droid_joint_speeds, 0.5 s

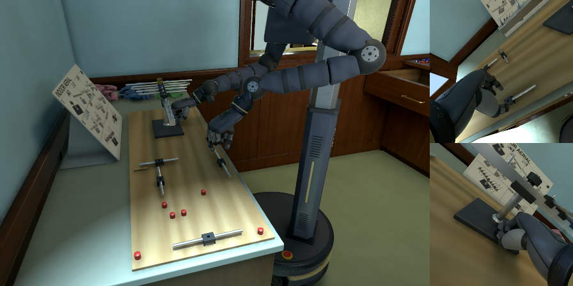R joints 16 -3 -55 67 -12 -23 28, 474 166 791, 26 24 -93, 71 60 36, 0, tips 34 67 99, 20 42 63, 5 40 64, -10 37 58, -22 37 54. L joints -60 4 21 132 -2 -43 38, 166 381 853, 0 0 -100, -77 -64 0, 20, tips 15 -22 124, 15 -71 125, 6 -43 74, -10 -40 66, -21 -39 60. Torso joints 825. Base. Camera -166 1140 1298, 37 -80 -46, -91 -42 -1

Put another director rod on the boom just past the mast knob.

[0.00, 0.00, 0.00, 0.00, 0.00, 0.00, 0.00, 1.00, 0.000, 0.000, 0.000, 0.000, 0.000, 0.000, 0.000, 0.000, 0.000, 0.000, 0.000, 0.000, 0.000, 0.000, 0.000, -0.01, -0.01, 0.02, -0.09, 0.02, 0.08, 0.01, 0.79, 0.000, 0.000, 0.000, 0.000, 0.000, 0.000, 0.000, 0.000, 0.000, 0.000, 0.000, 0.000, 0.000, 0.000, 0.000, 0.000, 0.000, 0.000, 0.000]
